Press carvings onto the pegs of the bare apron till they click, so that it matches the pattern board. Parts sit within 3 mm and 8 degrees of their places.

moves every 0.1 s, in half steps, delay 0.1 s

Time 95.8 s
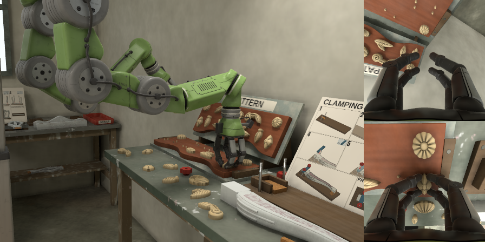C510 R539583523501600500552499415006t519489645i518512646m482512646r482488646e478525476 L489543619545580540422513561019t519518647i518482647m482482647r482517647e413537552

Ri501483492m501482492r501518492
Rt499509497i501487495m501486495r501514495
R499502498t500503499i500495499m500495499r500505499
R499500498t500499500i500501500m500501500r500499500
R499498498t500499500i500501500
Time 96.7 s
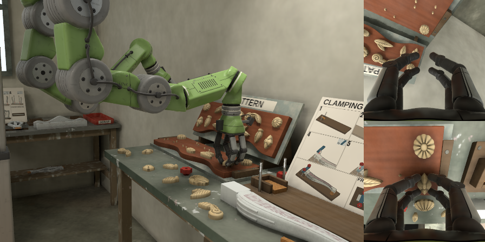C510 R540580523500600500552500415013t518486645i518515646m482515646r482485646e478524476 L489543619545580540422513561019t519518647i518482647m482482647r482517647e413537552

Ri500501500
R499498498t500499500i500502500m500501500
Rt500498501m500501501r500499501
Rt500500501i500499501m500499501r500501501
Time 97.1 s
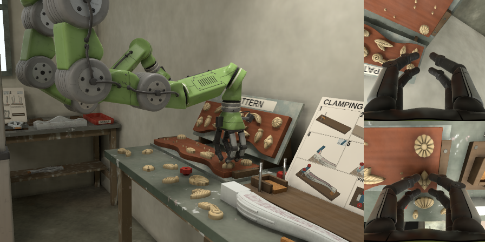C510 R539578523500600500552499415015t518485645i518516646m482516646r482484646e478522476 L489543619545580540422513561019t519518647i518482647m482482647r482517647e413537552

Rt500503501i500496501m500497501r500503501
Rm500496500r500504500
Rt500504500i500495500m500495500r500505500
Rt500505500i500494500m500495500r500505500
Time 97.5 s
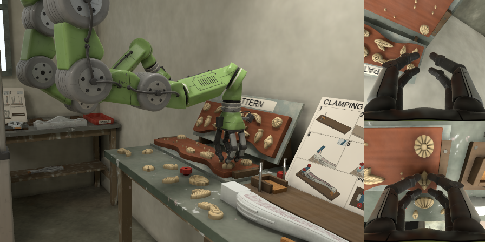C510 R539578523500600500552500415010t518487647i518513647m482514647r482486647e478522476 L489543619545580540422513561019t519518647i518482647m482482647r482517647e413537552

Rt500505500i500494500m500495500r500505500
Rt500505500i500494500m500495500r500505500
Rt500505500i500495500m500495500r500505500
Rt500501500i500497499m500498499r500502499
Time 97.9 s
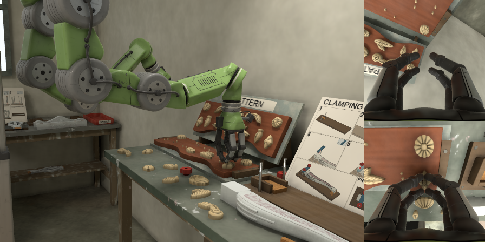C510 R539578523500600500552500415000t518493647i518507647m482508647r482492647e478522476 L489543619545580540422513561019t519518647i518482647m482482647r482517647e413537552

Rt500505498i500491496m500492497r500508497
Ri500492497m500494498r500506498
Ri500493497m500494498r500506498
hold
R499498498
R499490498503500498500
R499484498505500493500t500504499m500495498r500505498
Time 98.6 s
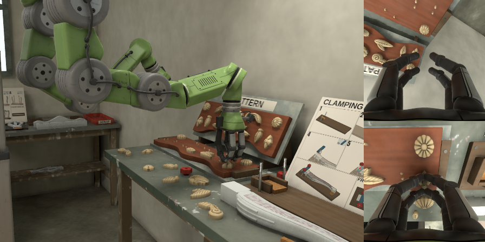C510 R540578523500600500552500415000t518493647i518506647m482506647r482494647e478522476 L489543619545580540422513561019t519518647i518482647m482482647r482517647e413537552

R499488498511500480500t500504499
R500492500522500466500t500503498i500494497
R500492500528500456500
R500494500531500450500
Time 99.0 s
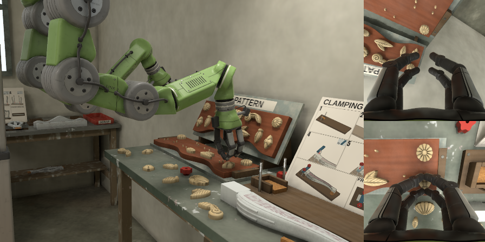C510 R541576523519597512552500414000t518493647i518505647m482506647r482494647e471528470 L489543619545580540422513561019t519518647i518482647m482482647r482517647e413537552

R499500498530500452500i500495498
R499508498525500460500
R500516500515500475500
R500522500m500496498r500504498
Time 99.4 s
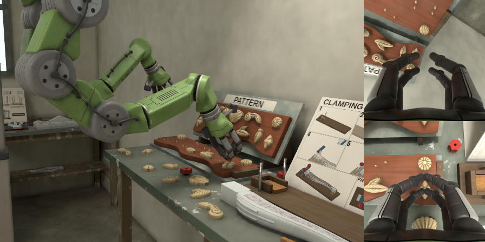C510 R541576524548583529552501414000t518493646i518505647m482506647r482494647e454539458 L489543619545580540422513561019t519518647i518482647m482482647r482517647e413537552

R500524500
R499532498
R499538498
R499540498i500496498
